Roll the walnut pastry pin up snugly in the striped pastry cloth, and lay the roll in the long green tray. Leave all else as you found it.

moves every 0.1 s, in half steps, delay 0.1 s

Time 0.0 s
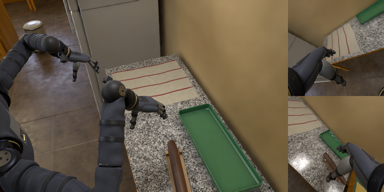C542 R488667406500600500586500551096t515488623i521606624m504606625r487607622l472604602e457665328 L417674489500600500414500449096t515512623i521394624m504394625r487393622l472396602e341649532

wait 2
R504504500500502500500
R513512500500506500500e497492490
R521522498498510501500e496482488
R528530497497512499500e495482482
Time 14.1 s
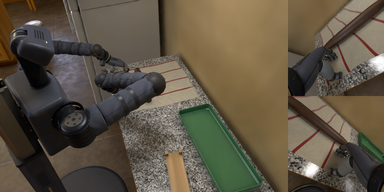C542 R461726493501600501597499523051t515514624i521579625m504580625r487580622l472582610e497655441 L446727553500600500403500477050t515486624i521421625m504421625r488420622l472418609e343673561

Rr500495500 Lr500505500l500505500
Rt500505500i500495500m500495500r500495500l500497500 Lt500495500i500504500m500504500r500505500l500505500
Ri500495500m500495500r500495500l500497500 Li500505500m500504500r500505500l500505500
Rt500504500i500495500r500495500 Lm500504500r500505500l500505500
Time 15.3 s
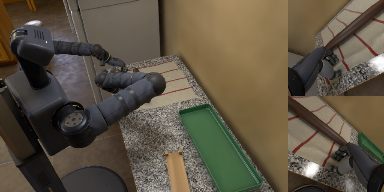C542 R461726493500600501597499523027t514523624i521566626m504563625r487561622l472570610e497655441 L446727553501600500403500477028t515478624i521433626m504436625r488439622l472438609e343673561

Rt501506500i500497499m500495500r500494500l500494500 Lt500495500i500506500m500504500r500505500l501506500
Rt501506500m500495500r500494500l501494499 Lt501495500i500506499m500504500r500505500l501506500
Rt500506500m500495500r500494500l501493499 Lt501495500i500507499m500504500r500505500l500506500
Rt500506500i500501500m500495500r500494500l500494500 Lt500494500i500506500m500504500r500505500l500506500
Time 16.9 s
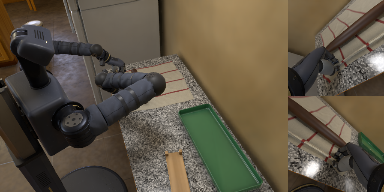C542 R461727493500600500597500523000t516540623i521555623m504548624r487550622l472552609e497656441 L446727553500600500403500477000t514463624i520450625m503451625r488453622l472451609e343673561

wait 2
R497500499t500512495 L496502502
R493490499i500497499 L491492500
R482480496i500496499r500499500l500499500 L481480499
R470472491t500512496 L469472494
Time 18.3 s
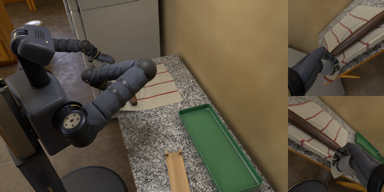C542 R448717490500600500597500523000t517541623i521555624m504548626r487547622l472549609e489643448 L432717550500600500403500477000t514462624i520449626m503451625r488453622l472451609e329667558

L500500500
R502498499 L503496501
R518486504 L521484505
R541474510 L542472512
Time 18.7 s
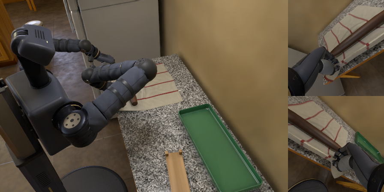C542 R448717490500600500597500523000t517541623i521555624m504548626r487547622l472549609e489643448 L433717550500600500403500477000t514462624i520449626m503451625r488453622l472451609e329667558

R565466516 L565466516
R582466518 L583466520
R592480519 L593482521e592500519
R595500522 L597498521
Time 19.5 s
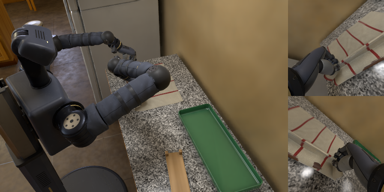C542 R480712498500600499597501523000t517541623i521555624m504548626r487547622l472549609e501640430 L466712558499600499403499478000t514462624i520449626m503451625r488453622l472451609e362670564

R539532509 L540534511
R533536507 L532538510
R531538506 L531538508
R528536506 L528534506
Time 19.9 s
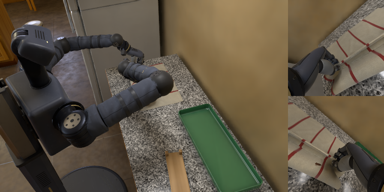C542 R490718500500600500597500523000t517541623i521555624m504548626r487547622l472549609e504644427 L475718561500600499403499477000t514462624i520449626m503451625r488453622l472451609e372673562

R515522503 L515520503
hold
L498500501
hold
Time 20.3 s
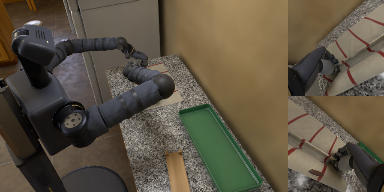C542 R494723501500600500597500523000t517541623i521555624m504548626r487547622l472549609e504647427 L479723561500600500403500477000t514462624i520449626m503451625r488453622l472451609e375675561

hold
hold
L498498501
hold
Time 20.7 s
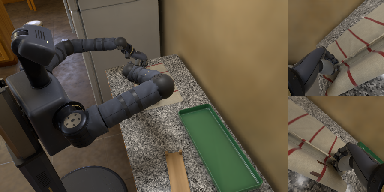C542 R494723501500600500597500523000t517541623i521555624m504548626r487547622l472549609e504647427 L479723561500600500403500477000t514462624i520449626m503451625r488453622l472451609e375675561

hold
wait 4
R504500500t499507498i500499500m500499499r499505501l498504501 L503500501t502486495i501507497m501500499r499496501l499496501
R510500502t498484504i500518504m499522504r498526505l494520503 L508500503t501507501i502487503m500488502r498481503l496483503
R514500501t498462504i500539504m499544503r498544503l496541499 L514500504t501530501i501467502m500462502r497464502l497464501
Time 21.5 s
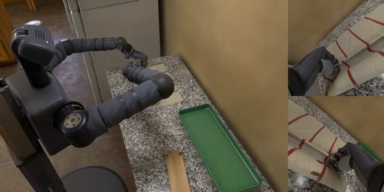C542 R494723501500600500597500523000t517541623i521555624m504548626r487548622l472550610e504647427 L479723562500600500403500477000t514462624i520449626m504451625r487453622l472450610e375675561

R517498502t499452501i500545500m500547500r499545500l501545494 L517496502t501538501i500458500m500461501r500459499l501460497
R519490506t500464498r502528497l504532492 L520488503t500532499i499467497r501472497l504474495
R521478505t500479496i500514497m501515497r503512497l503515494 L520480503i500484497m501486498r503487498l503487496
R521462500m500509498r502509497l502507496 L518464500m500493499r502494499l501494497
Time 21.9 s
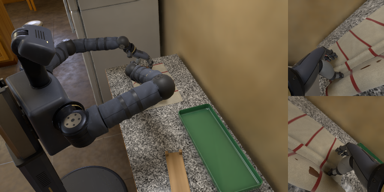C542 R497722502500600500597500523084t515498626i521600626m504595627r486596625l470596607e505647426 L483722562500600500403500477068t515495626i521410627m504412627r486411623l471411609e379675561

R522450491 L514450488m500496499e513472500
R524444469502500495500m500504499 L500442470503500494500
R527446448503500489500l501500500 L481448451504500486500
R525458428505500484500l501500500 L459466431506498477500
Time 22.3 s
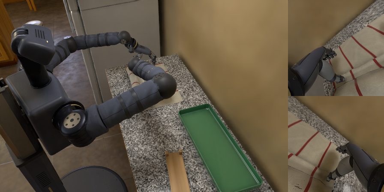C542 R502713499501600500597499523096t515489623i521602625m504604625r487604622l472603603e506642421 L485713560502600500403502477080t515501624i521406625m504406626r488405622l473408608e381670561

R522472418504500482500 L442484420506500472500
R518482427502500483500 L434496413506500469500
R513488448502500487500 L434500410506500469500
R507494474 L439510415502500474500
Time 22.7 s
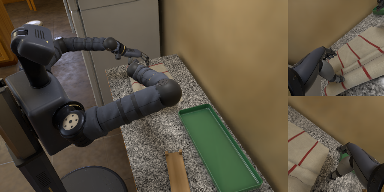C542 R508705483514599504596486523096t515489623i521602625m504604625r487605622l472603603e508637405 L475707544521598506405522477080t515501624i521406625m504406625r488405622l473408608e365673563

R503498492 L440522421500500478500e443532494
L445534430496500480500e451534489
L450540436493500483500
R500500500 L460536446493500488500
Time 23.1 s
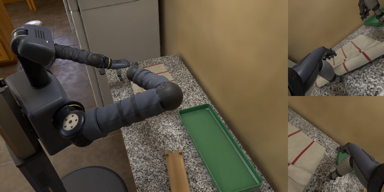C542 R509705480516599504596483523096t515489623i521602625m504604625r487605622l472603603e509637402 L463711527539592506411539477080t515501624i521406625m504406625r488405622l473408608e353681561

L472526460495500491500
L484516479497500495500
hold
L500500500
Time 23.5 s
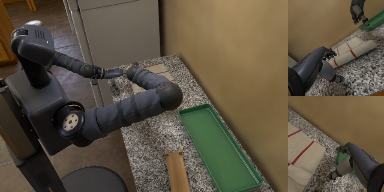C542 R509705480516599504596483523096t515489623i521602625m504604625r487605622l472603603e509637402 L456717518546589503414545475080t515501624i521406625m504406625r488405622l473408608e348687559

hold
hold
Lt517490502i500491498m500496500r500499500
Lt544468496i502475491m500486499r499490498l499496498
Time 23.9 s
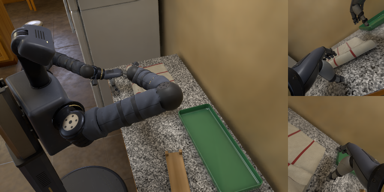C542 R509705480516599504596483523096t515489623i521602625m504604625r487605622l472603603e509637402 L456717518546589503414545475080t515501624i521406625m504405625r488405622l473408608e348687559

Lt557441479i504463482m500465494r498476495l495487494
Lt540423460i504467480m500455485r496459482l491478487
Lt498422453i504474480m501462483r496462479l489475482
Lt484450467i502487488m501475483r497480487l491479481
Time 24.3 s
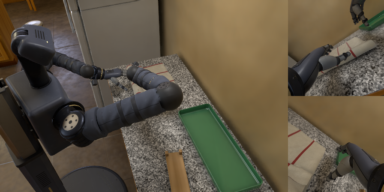C542 R509705480516599504596483523096t515489623i521602625m504604625r487605622l472603603e509637402 L456717518546589503414545475053t577434599i525367607m504365617r485373612l467393601e348687559

Lt482476485i501493493m500488489r498491491l495488488
Lt491493496r499495495
L500504500m500497496l499497496
L495522498499502507500t497499500m500497496r500498498
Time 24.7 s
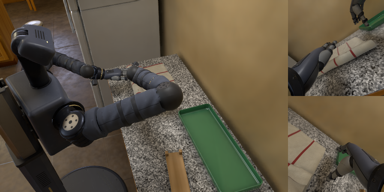C542 R509705480516599504596483523096t515489623i521602625m504604625r487605622l472603603e509637402 L456717518546589503414545475029t558397575i527357597m504349606r482356598l461378587e348687559

L487542498496504514500m500497496
L485554497496502518500
L485556497496502518500l500499499
L489548497497502511500
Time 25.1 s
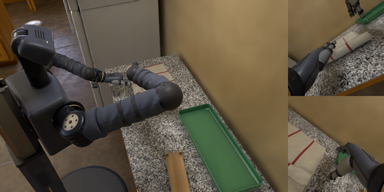C542 R509705480516599504596483523096t515489623i521602625m504604625r487605622l472603603e509637402 L454726517537593500410536476028t555396575i527357597m504349605r483355598l460378586e347688559

L500532500l500499498e502504499
L520518503l500498498
L541514510499500503500m500499498
L565512516m500498497l500499499
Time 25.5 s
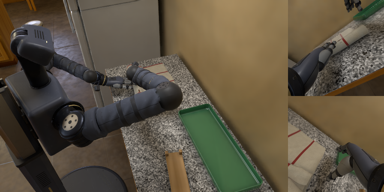C542 R509705480516599504596483523096t515489623i521602625m504604625r487605622l472603603e509637402 L456732518535594500409534477030t555396575i527357597m504346601r483354596l461377586e348689558

L580512519m500498497l499499498
L586512522m500498496
L588510521m500498497l498502502
L588512521m500499498e576500494
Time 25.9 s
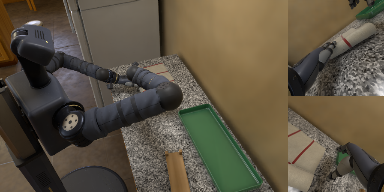C542 R509705480516599504596483523096t515489623i521602625m504604625r487605622l472603603e509637402 L472732522535594500409534477029t556396574i527357597m505347603r483355597l461374582e362692558

L588512521496498502500l498502501e574498490
L588510521499498498500m500499498l499501500e569504486
L588510521499498494500l499501499e567508481
L591506522500498491500l500499498
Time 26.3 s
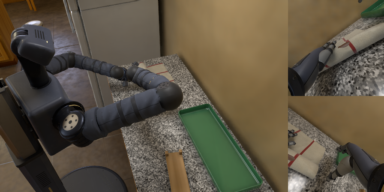C542 R509705480516599504596483523096t515489623i521602625m504604625r487605622l472603603e509637402 L491734526535594500409534476028t556396574i527357597m505349605r483355597l459379587e377693556

L591504522503498489500
L591506522503498489500t499499500l501498497
L588504521502498487500
L570506517503498489500
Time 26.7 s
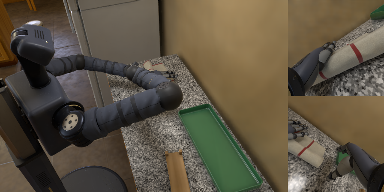C542 R509705480516599504596483523096t515489623i521602625m504604625r487605622l472603603e509637402 L511734530541591501412540476028t556396575i527357597m505350606r483355597l460379588e391694550

L549504512503498492500
L527492508
L507478505t501500500e505486504
L490464498
